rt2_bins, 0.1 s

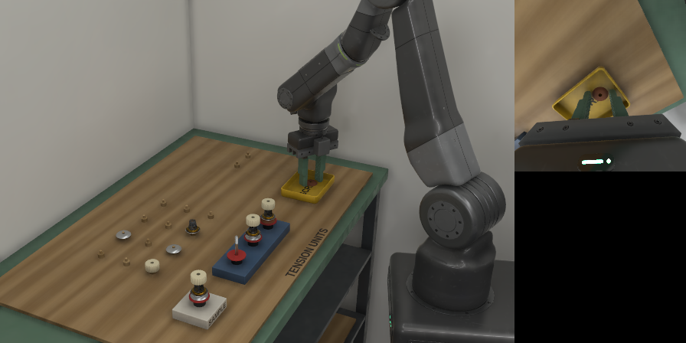R 353 -301 26, 0 1 -100, -78 -63 -1, 34. Camera 285 1140 780, 12 -88 -46, -99 -14 0

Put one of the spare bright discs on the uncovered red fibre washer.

0 128 128 131 128 128 128 176
